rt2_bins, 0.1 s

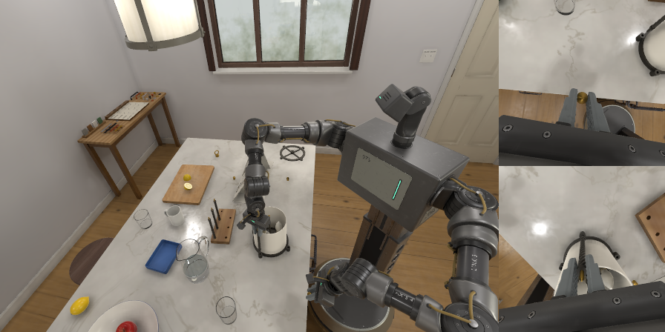R 541 -230 207, 0 0 -100, 42 -91 0, 14. L 526 92 185, 30 -38 -88, -78 -62 0, 16. Base. Camera 859 358 1153, -36 -68 -64, -84 53 -9

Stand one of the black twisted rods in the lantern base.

0 129 127 127 128 130 128 255 128 128 128 128 128 128 255 128 128 128
